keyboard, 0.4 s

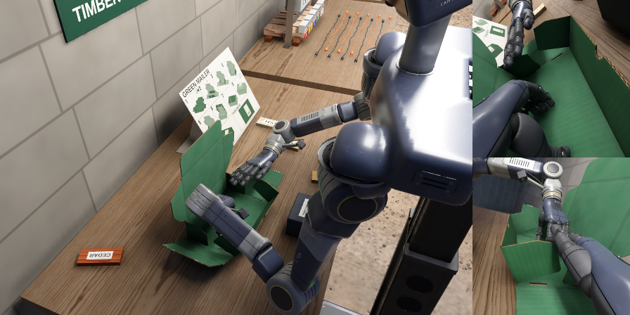R 66 892 929, -13 79 -60, -70 -50 -50, 29, tips 56 104 74, 26 141 100, 4 154 102, -17 145 97, -39 125 83. L -41 900 789, -1 100 1, -33 1 -94, 64, tips 16 -7 124, 21 -87 126, 4 -85 125, -12 -86 122, -28 -88 109. Base. Camera 1767, -1 63 78, 100 1 0

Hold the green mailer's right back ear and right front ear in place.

R> x1 little -1 -2 2 L> d1 r2 x15
